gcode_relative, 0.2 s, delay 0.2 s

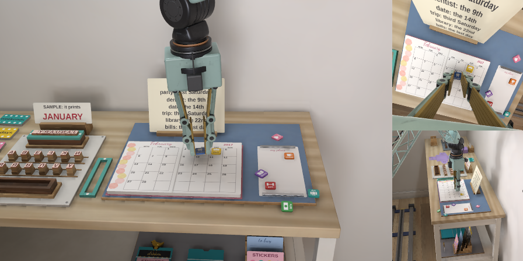R 798 474 65, -2 -2 -100, -23 -97 2, 23. Base. Camera -29 703 622, 83 -22 -52, -29 -96 -5

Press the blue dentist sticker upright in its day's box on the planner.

G91 G1 X0.8 Y2.1 Z-6.8 A-0.2 B0.2 C-0.8 S16.8
